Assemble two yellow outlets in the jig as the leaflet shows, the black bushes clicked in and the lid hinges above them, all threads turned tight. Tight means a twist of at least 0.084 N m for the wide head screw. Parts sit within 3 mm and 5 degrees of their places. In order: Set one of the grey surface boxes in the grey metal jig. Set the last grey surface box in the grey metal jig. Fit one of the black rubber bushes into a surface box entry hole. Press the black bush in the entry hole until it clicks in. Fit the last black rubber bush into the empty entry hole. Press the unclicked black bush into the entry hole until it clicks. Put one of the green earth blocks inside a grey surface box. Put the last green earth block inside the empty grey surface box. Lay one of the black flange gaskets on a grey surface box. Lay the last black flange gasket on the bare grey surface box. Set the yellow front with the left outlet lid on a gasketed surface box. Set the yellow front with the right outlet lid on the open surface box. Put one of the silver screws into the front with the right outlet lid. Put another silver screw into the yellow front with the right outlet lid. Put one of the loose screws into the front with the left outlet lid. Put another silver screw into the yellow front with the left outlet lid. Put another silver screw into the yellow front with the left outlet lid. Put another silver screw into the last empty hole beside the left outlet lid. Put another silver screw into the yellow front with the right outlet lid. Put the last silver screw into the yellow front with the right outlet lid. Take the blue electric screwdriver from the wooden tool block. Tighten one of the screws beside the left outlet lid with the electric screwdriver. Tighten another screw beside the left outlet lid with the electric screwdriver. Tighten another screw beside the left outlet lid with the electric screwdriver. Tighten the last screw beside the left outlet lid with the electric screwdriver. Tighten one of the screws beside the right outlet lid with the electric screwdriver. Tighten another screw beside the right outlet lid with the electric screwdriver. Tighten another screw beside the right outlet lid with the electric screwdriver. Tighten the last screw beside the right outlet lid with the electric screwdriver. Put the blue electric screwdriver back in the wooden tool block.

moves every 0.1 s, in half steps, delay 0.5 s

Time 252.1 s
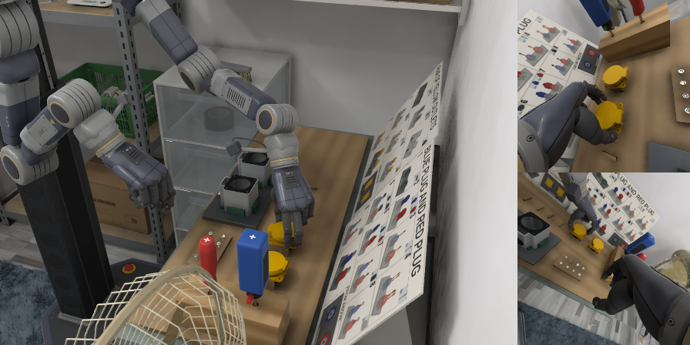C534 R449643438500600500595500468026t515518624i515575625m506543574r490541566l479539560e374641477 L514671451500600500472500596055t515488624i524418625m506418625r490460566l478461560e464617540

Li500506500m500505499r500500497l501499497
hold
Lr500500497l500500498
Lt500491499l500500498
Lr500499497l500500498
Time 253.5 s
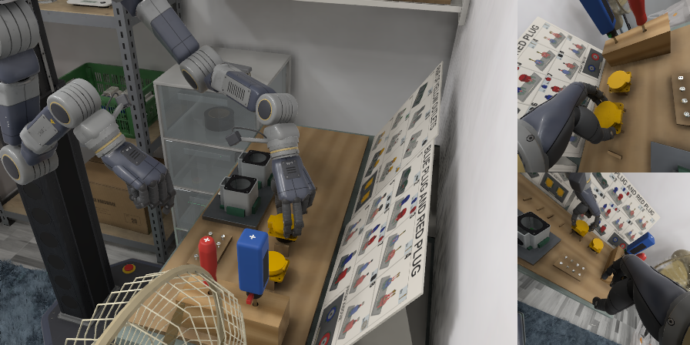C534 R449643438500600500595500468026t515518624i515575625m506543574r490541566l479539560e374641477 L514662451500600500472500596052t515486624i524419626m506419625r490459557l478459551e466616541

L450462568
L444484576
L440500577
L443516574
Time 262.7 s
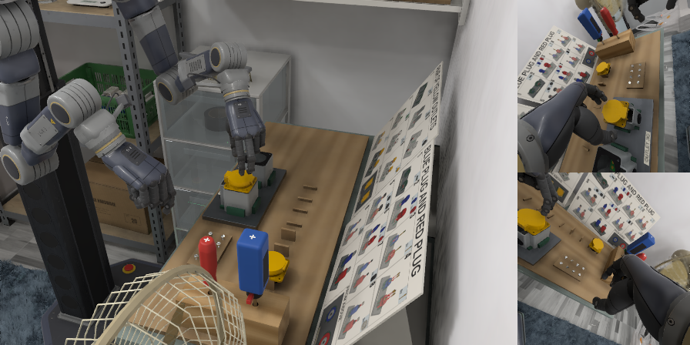C534 R449643438500600500595500468026t515518624i515575625m506543574r490541566l479539560e374641477 L489649492500600500461500592064t515493624i524414626m506413626r491460566l479461559e440639569

L499492584502464499500
L498490582500466500500
L498490582501466502500
L498492582502464501500
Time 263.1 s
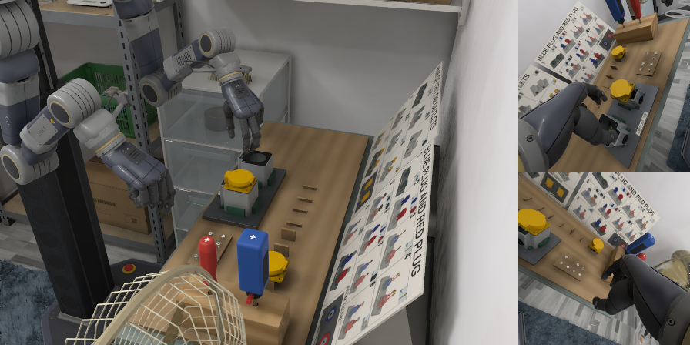C534 R449643438500600500595500468026t515518624i515575625m506543574r490541566l479539560e374641477 L489646511500600499438501578064t515493624i524414626m506413626r491460566l479461559e427642572

L500492582502464499500
L499492578502466499500
L498494561500474500500
L498496540500484500500
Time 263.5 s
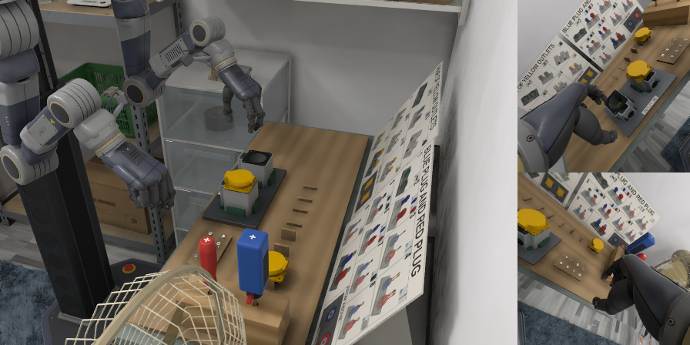C534 R449643438500600500595500468026t515518624i515575625m506543574r490541566l479539560e374641477 L489643529500600499419500559064t515493624i524414626m506413626r491460566l479461559e416642573

L499498523502490501500
L497500511
L497502505500498500500
hold
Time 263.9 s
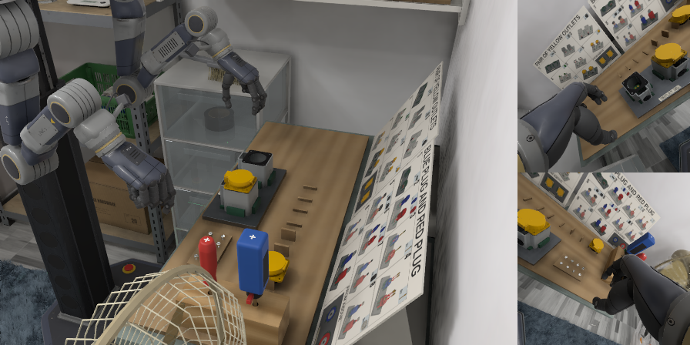C534 R449643438500600500595500468026t515518624i515575625m506543574r490541566l479539560e374641477 L489641545500600499407500537064t515493624i524414626m506413626r491460566l479461559e409642572

hold
R498500501
R498496501e509496495 L498496501e509494501
R498488501e509488495 L498488501e509488501
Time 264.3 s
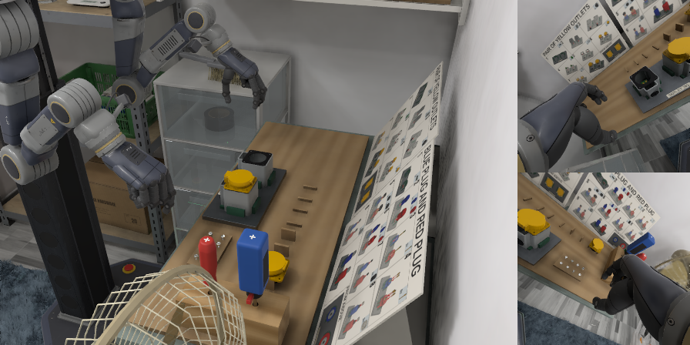C534 R449643438500600500595500468026t515518624i515575625m506543574r490541566l479539560e374641477 L489641549500600500405500532064t515493624i524414626m506413626r491460566l479461559e409642571

R498488501e507486496 L498488501e509486501
Re505492496 L498496501e506492500
hold
hold
hold
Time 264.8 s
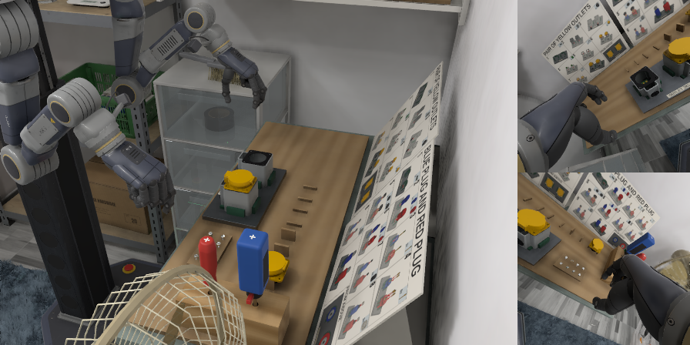C534 R449642438500600500595500468026t515518624i515575625m506543574r490541566l479539560e375640477 L489640549500600500405500532064t515493624i524414626m506413626r491460566l479461559e409641571

B500498500
B500488499
B500473498
R496504493502500499500 B500460497
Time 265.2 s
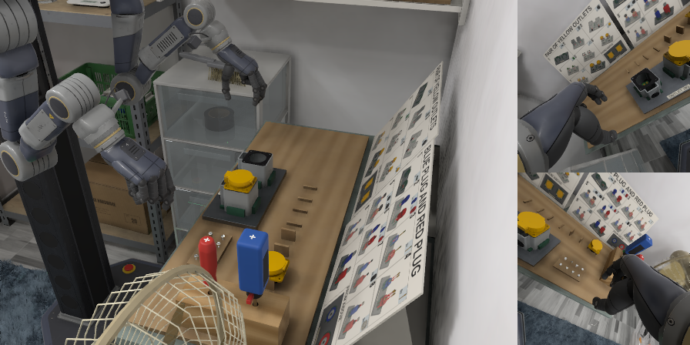C534 R449641438500600500595500468026t515518624i515575625m506543574r490541566l479539560e374639477 L489638549500600500405500532064t515493624i524414626m506413626r491460566l479461559e409640571

B499456496
B499460496
B500472498
B500488499
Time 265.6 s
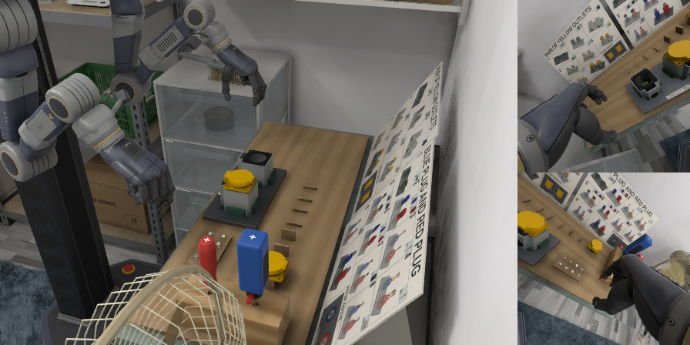C534 R448640434499600499595500468026t515518624i515575625m506543574r490541566l479539560e372639472 L488639545499600499405500532064t515493624i524414626m506413626r491460566l479461559e408640566

hold
R502498514
hold
hold
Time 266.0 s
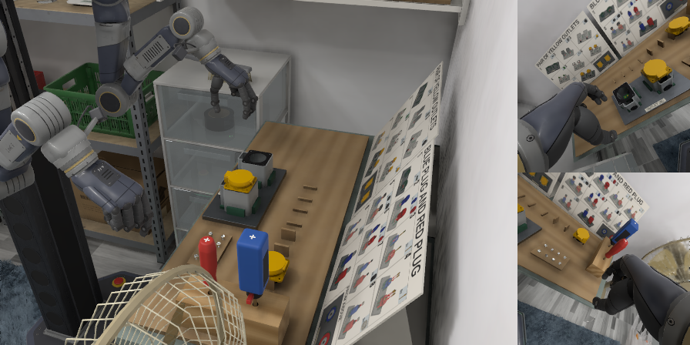C534 R440641415500600501594500466026t515518624i515575625m506543574r490541566l479539560e367639455 L481638525500600500406500533064t515493624i524414626m506413626r491460566l479461559e402640549

hold
hold
hold
hold
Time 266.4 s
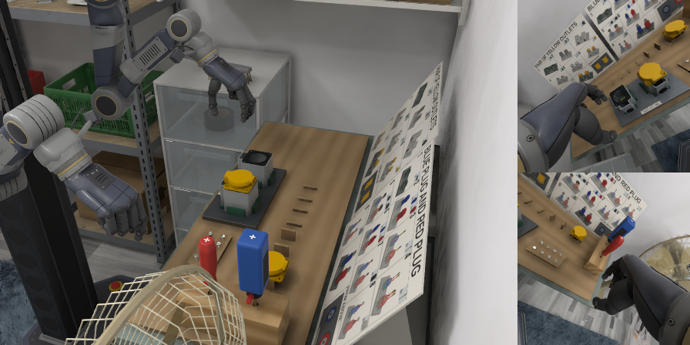C534 R441640417500600500594500467026t515518624i515575625m506543574r490541566l479539560e366639456 L482639527499600499406500533064t515493624i524414626m506413626r491460566l479461559e402640549

hold
L503506478500506500500t500503500i500497499m500498499
L509510451500514500500
L515514430500520500500
